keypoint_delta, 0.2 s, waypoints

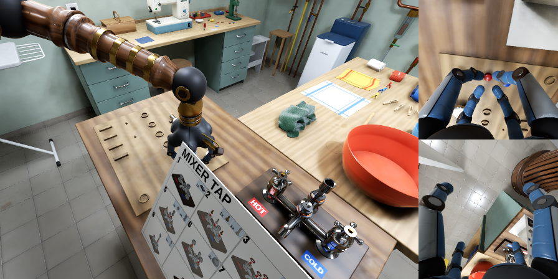R 297 246 -368, 0 100 0, -41 0 91, 195, tips 0 -110 179, 109 0 179, 0 109 179, -109 0 179. L -36 520 403, 0 100 0, -2 0 -100, 34, tips 0 27 178, 26 0 179, 0 -26 178, -27 0 178. Base. Camera 569, 3 71 70, 100 -4 0

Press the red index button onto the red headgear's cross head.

R500500500501500500501500500m500500500r500500500 L501514500500501505500501496t500498499i495500498m500503498r504500498 B500500500
